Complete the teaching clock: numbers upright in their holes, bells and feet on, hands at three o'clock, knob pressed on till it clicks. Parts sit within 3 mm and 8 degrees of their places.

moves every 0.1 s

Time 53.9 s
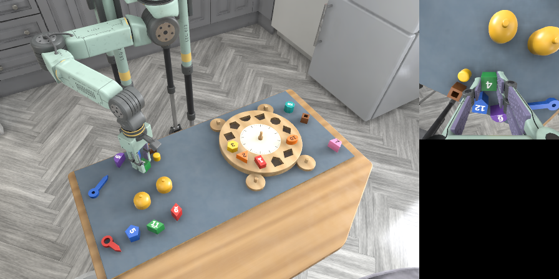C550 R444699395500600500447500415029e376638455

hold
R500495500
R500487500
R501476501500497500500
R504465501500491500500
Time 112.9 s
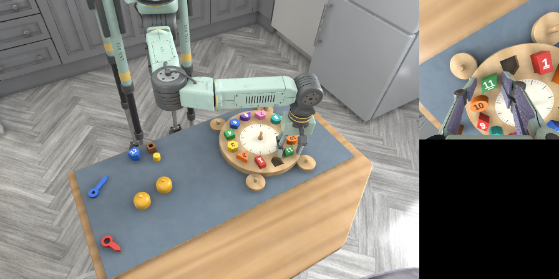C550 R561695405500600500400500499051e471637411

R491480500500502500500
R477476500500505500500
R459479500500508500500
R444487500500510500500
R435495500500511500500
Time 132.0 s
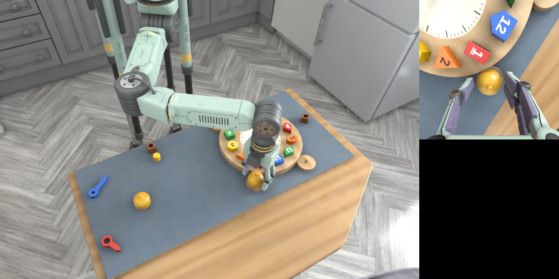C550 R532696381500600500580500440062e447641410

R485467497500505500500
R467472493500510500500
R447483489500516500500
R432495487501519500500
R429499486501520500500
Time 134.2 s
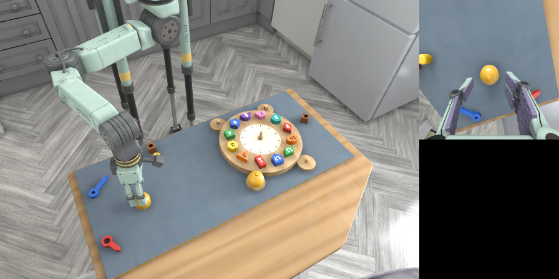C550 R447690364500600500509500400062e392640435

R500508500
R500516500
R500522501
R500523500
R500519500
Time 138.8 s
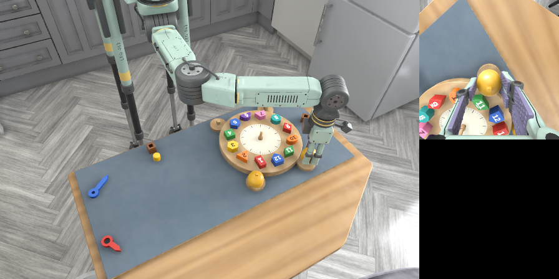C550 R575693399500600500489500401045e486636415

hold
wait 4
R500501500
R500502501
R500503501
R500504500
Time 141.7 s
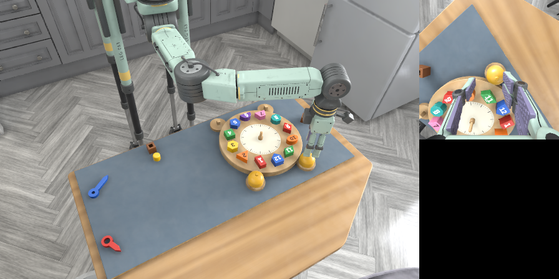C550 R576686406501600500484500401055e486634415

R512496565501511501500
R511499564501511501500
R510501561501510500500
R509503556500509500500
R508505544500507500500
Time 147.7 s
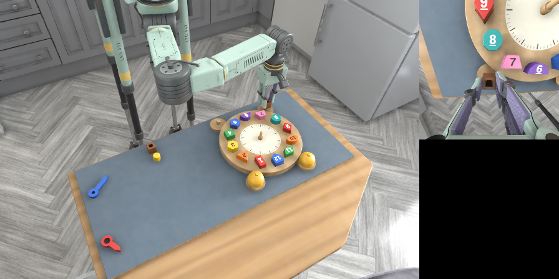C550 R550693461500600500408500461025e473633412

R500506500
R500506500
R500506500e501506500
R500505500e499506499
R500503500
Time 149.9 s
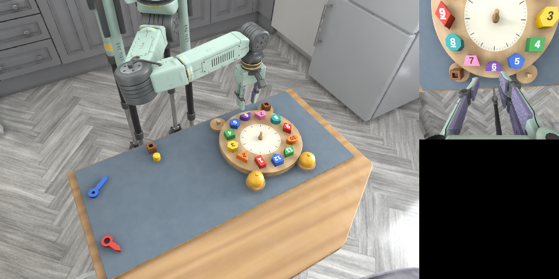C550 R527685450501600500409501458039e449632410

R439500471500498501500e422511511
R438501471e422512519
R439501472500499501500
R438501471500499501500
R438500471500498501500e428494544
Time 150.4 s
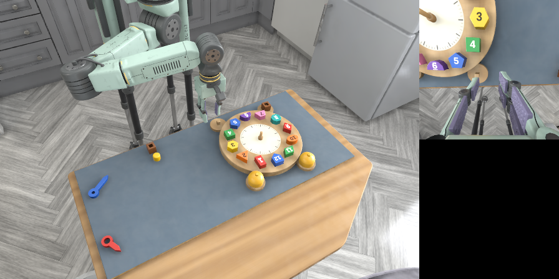C550 R495685435501600500410501456039e409638422

R438500471e436492549
R438500471500498501500
R439500470e451500553
R442501472500499501500e460491551
R446501475499499501500e469494546
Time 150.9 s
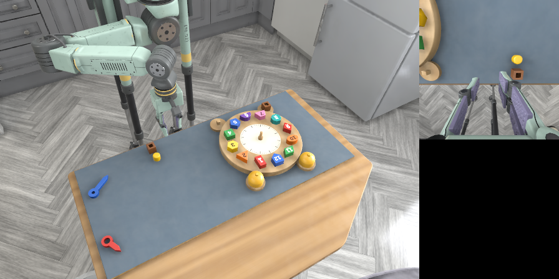C550 R463685421501600501411501454039e380636449

R453503478
R462506482500499501500
R475508487500499501500
R487510493
R496509498
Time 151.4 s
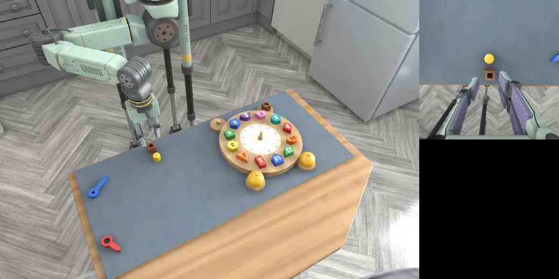C550 R448689414500600500412501453039e373638462

R499505499
hold
hold
R500506500
R499513499
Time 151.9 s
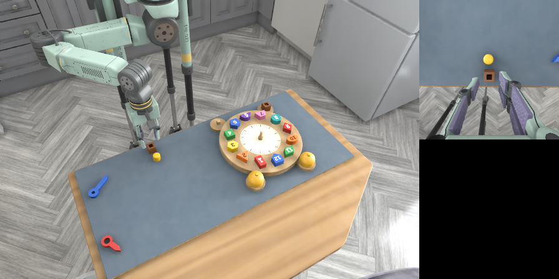C550 R448691414500600500412500453039e373639462

R499518499
R499519500
R500515501
R500510500
R500505500
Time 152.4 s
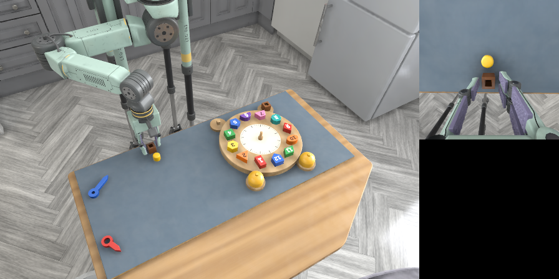C550 R448699413500600500412500453039e372643463

R500502500
hold
hold
R500500500500500500476
hold
hold
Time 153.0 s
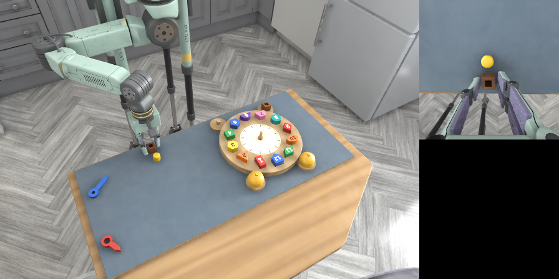C550 R448699413500600500412500453031e372643463

hold
hold
hold
hold
hold
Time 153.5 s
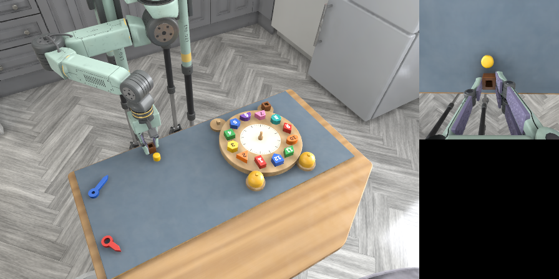C550 R448699413500600500412500453025e372643463

R500495500
R500487500
R503474501
R508462504500501500500
R522461511
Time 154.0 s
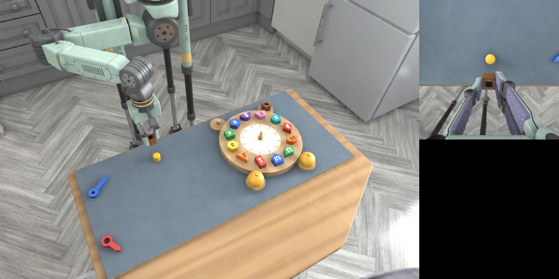C550 R450687415500600500411500454025e373638462

R542474521500502500500e519481469
R558487528501503500500e527486456
R564496532
R565499533501502499500
R564500533500503499500
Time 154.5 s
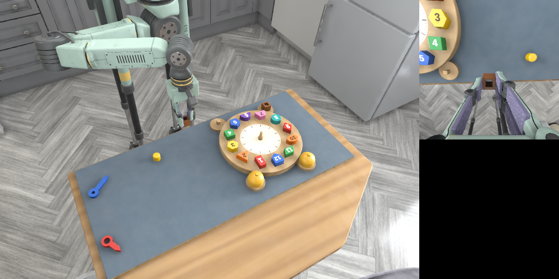C550 R480681429499600500410499457025e388628440

R562502531500503499500
R557505528
R545511522501502499500
R532518517e538504478
R518519509
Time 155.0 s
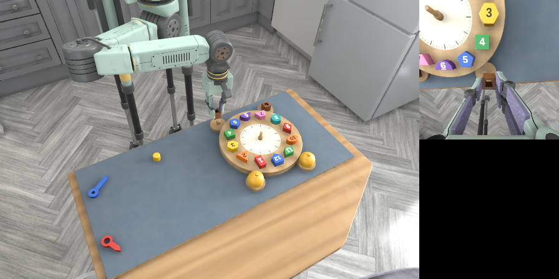C550 R504687441499600500408499460025e415622421

R508516504
R502511501
R500506500
hold
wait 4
R500501500
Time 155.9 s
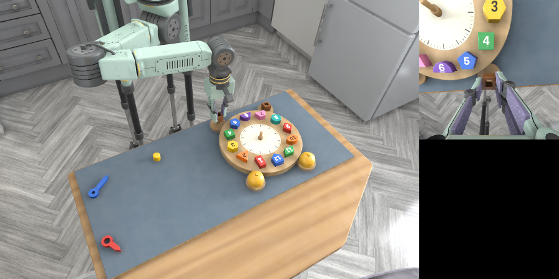C550 R505691442500600500408500460025e417625419

R500502500
R500503500
R500504500
R500505500
R500506500
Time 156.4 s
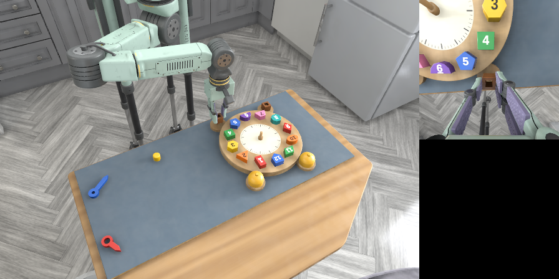C550 R505692442500600500408500460025e417625419

R500506500
R500506500
R500506500
R500505500
R501503500
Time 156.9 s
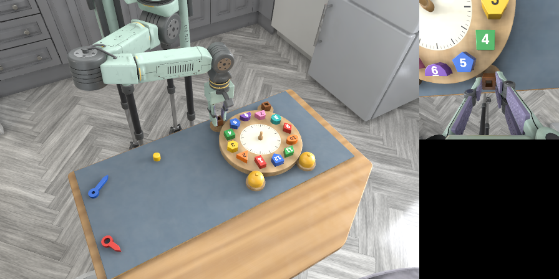C550 R505696441500600500408500460025e417627419

hold
hold
hold
R499500500500500500518
hold
hold
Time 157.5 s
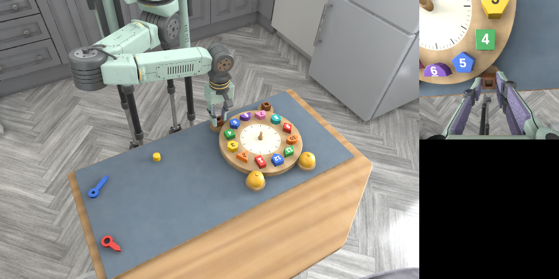C550 R505696441500600500408500460031e418627419

hold
hold
hold
R500496500
R500488500
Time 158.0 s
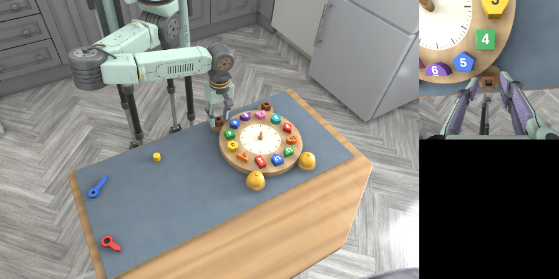C550 R505695442500600500408500460043e417627419

R495480493500506500500
R486475480500517500500
R476478465500527500500
R466487452500534500500
R462496445500537500500e461501526
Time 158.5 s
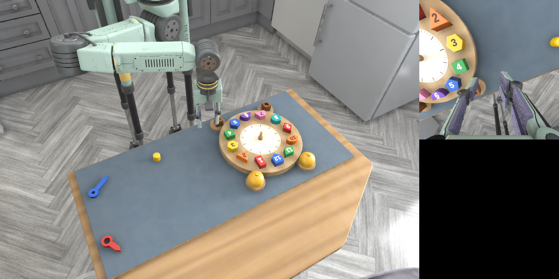C550 R494685426500600500400500501043e405621427

R459499441500539500500e466503525
R459500443500538500500e475502521
R458501442499538501500
R460501443499537501500
R459500441499538501500
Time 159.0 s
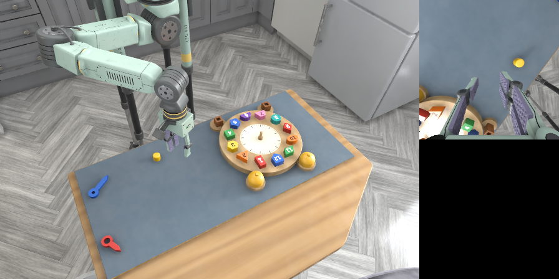C550 R472685395500600500423500564043e392622437

R459500441499539500500
R459500443499538500500
R459500442500538501500
R460500442500538501500
R461501442499538501500e512505487
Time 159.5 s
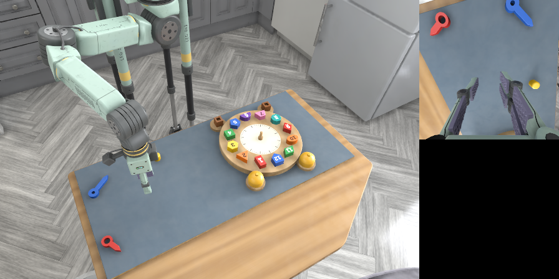C550 R450685365500600501483499598043e393622437

R460501442499538501500
R462501445499536501500
R463501446499535501500
R470504455499529501500
R476506463499524501500
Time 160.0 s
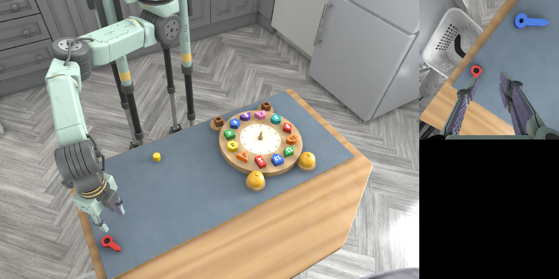C550 R431686339501600501541499591043e404625426

R483509473499518501500
R492511485498511501500
R498510494
R501505498499501501500
hold
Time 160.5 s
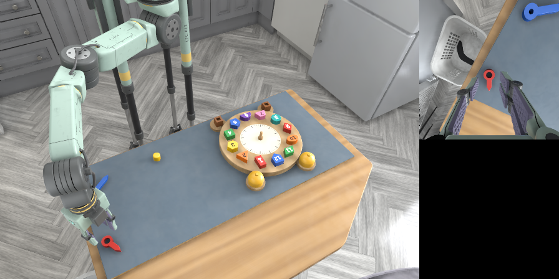C550 R428689334500600500554500584043e410629422

hold
hold
hold
R500506500
R501512500
R501518500
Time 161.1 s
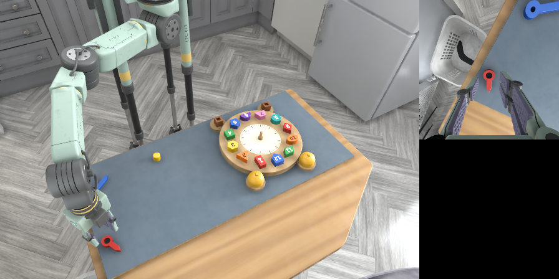C550 R428692334499600500554500584043e410630422

R501520500
R500520500
R500517500
R500512500
R500508500
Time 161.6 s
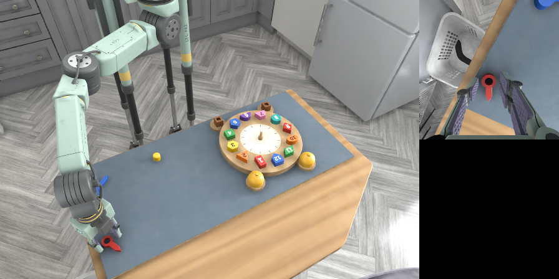C550 R428701334500600500554500584043e409634422

R500504500
hold
R500500500
hold
R500500500500500499476
hold
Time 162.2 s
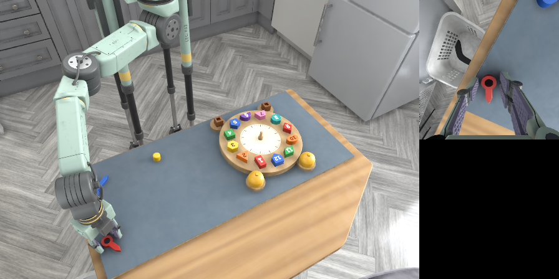C550 R428702334500600500554500584043e409635422

R500500500500500500500
hold
hold
hold
hold
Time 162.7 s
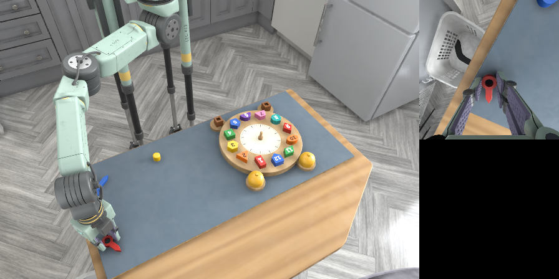C550 R428702334500600500554500584028e409635422

hold
R500499500
R499492500
R500483500500499500500
R501470501500495500500
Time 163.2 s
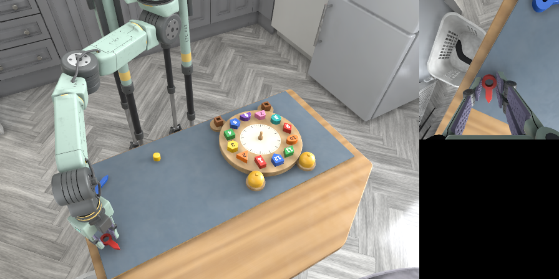C550 R428697334500600500553500585028e409633422

R504461503500488500500
R515460512500475500500
R528467523500462500500
R539480531500455500500
R543490534501454500500
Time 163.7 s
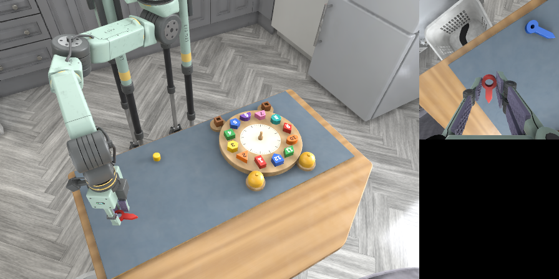C550 R441681344500600499498501600028e405623427

R544498534501455500500
R545500535501454500500
R545500536501455499500e497504501
R545500536501455499500
R544501535501455500500
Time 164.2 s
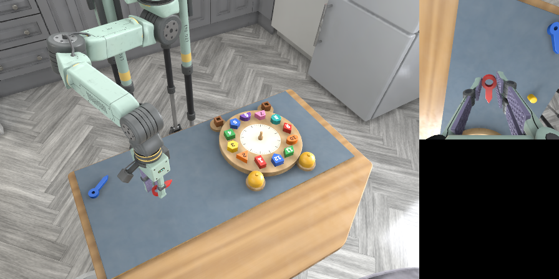C550 R464681362500600499425501566028e402622429

R545501535501454500500
R546501535501454500500
R545500534501455500500
R545500535501455499500
R546500536501454499500
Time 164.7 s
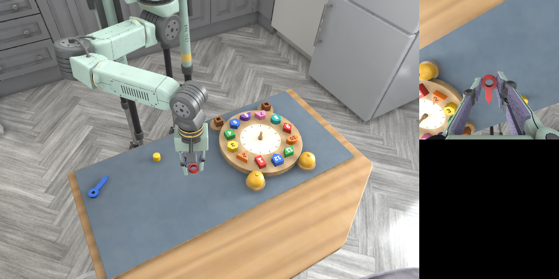C550 R488681380500600500401500488028e408623425

R543500534500456500500
R544500534500456500500
R545500536500454500500e527508485
R545501536501454500500
R544501535501455499500
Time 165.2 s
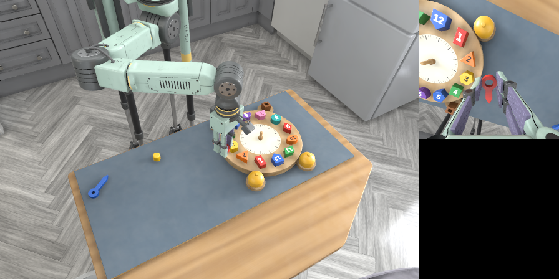C550 R509681397499600499435499424028e421626417

R544500535501455499500
R545500535500455500500
R544500534500456500500
R539501531500460500500
R534502527500464499500
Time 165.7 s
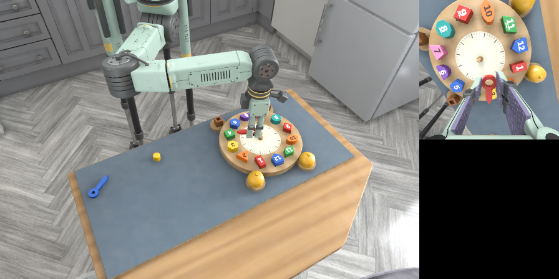C550 R533681416499600499514500401028e441627412

R527505521500471499500
R520508515501479499500
R511510508501489500500
R503511503500496500500
R500507500
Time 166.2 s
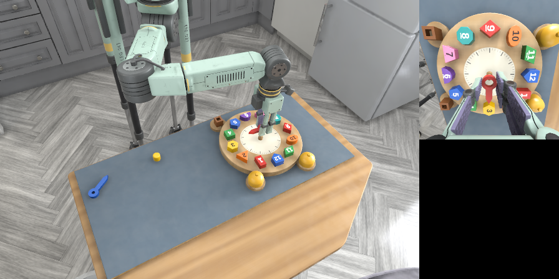C550 R540686421500600500540500408028e451630410

hold
hold
R500500500
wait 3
R501501500
R501502500500499500500
R500503500
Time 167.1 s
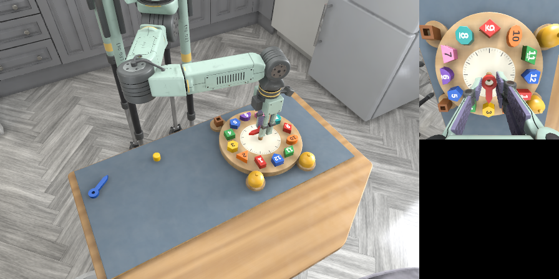C550 R540687421500600500540500408028e451630410

R500503500
R500503500
R500504500
R500505500
R500506500
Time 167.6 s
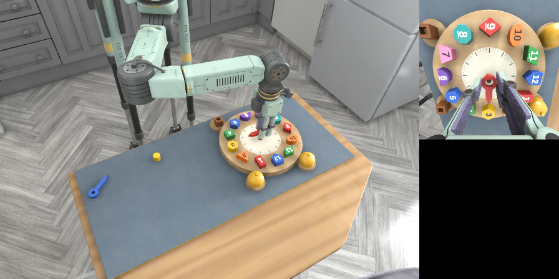C550 R540689421500600500540500408028e450631410

R500506500
R500506500
R500506500
R500506500
R500506500
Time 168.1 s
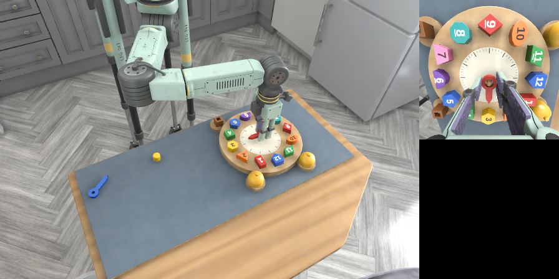C550 R540692421500600500540500408028e450633410

R500505500
R500505500
R500506500
R500506500
R500506500
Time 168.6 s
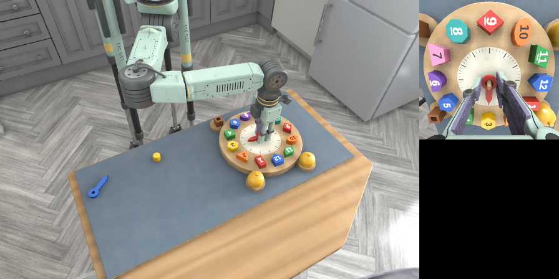C550 R540695421500600500540500408028e450634410

R500505500
R500504500
hold
R500501500
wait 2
R500500500500500500515
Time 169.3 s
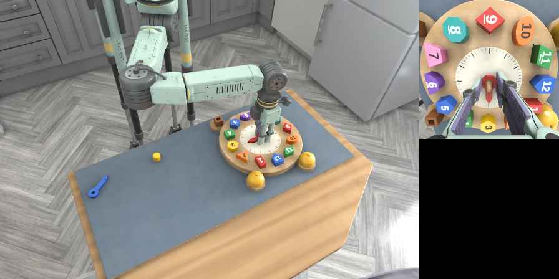C550 R540696421500600500540500408028e450635410

hold
hold
hold
hold
hold
hold
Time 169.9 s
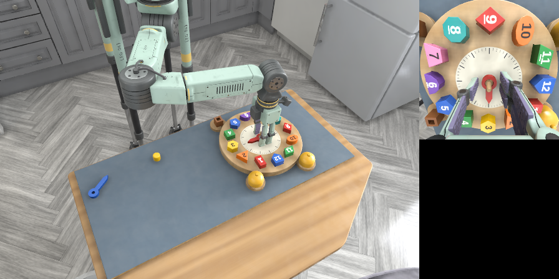C550 R540696421500600500540500408043e450635410

R500494500
R499485500
R490477496500498500500
R477474491500495500500e477492503
R460480485500493500500
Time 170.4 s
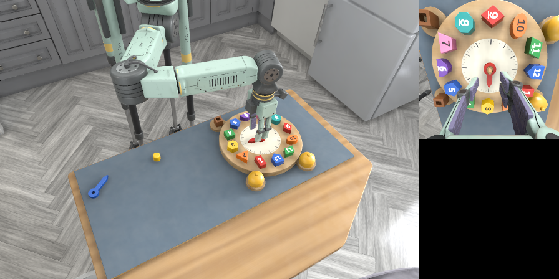C550 R536688420500600500543500410043e446632410

R446489479501491500500
R438496476501491500500
R437499476500490500500
R437500476500490500500
R437500476500490501500
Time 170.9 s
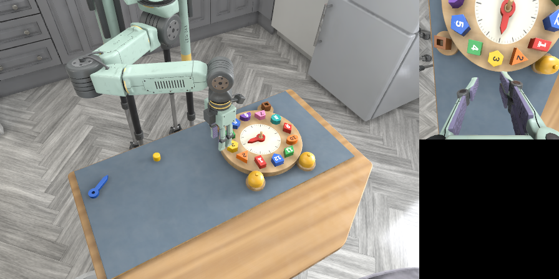C550 R502685407501600500559499420043e415634419

R437501476500490501500
R437500475500490501500
R437500475500490501500
R438500476500491501500
R437500476500491501500
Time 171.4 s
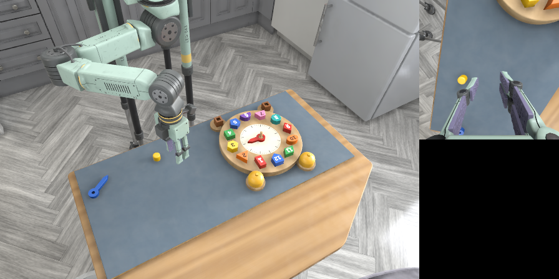C550 R468685394501600500573500431043e391637436

R438500476500490500500
R437500475499490500500
R436501475499490501500e480490527
R438500476500490501500e485488522
R437500475500490501500e487493520
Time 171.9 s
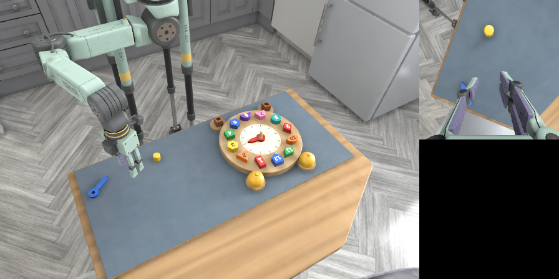C550 R435685381501600501584500445043e379635450

R441501477499491501500
R445502478499491501500
R456504483499492501500
R465507486500494501500
R477509491
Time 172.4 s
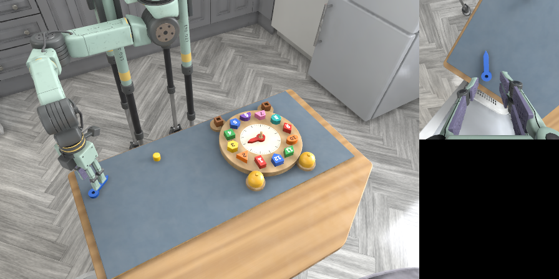C550 R412687373500600500590500457043e376636455

R490510495499498500500
R497507499
R500503500
R501501500500500501500
hold
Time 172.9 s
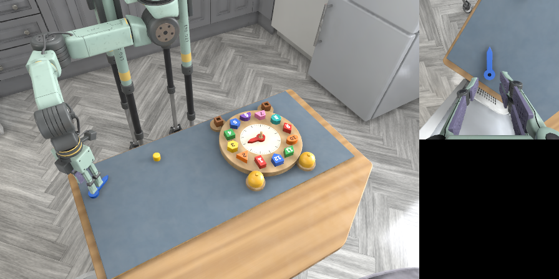C550 R410690371500600500591500459043e376638455

hold
hold
R500505500
R500511499
R500518500
R500521500
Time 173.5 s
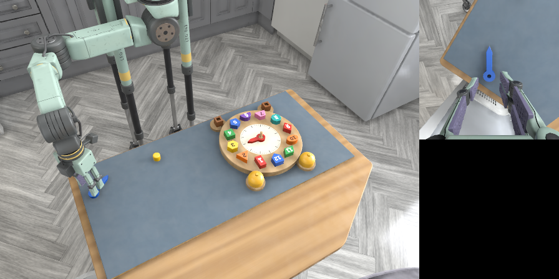C550 R410693371500600500591500458043e376639455

R500520500
R500516500
R500511500
R500508500
hold
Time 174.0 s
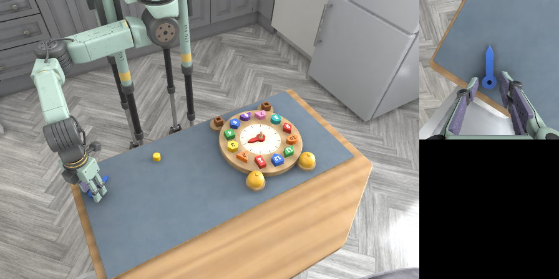C550 R410701371500600500591500458043e376643455

hold
R500500500
hold
R500500500500500500476
hold
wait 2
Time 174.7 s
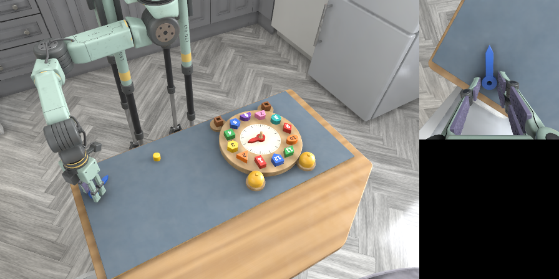C550 R410702371500600500591500458030e376643456

hold
hold
hold
hold
R500499500
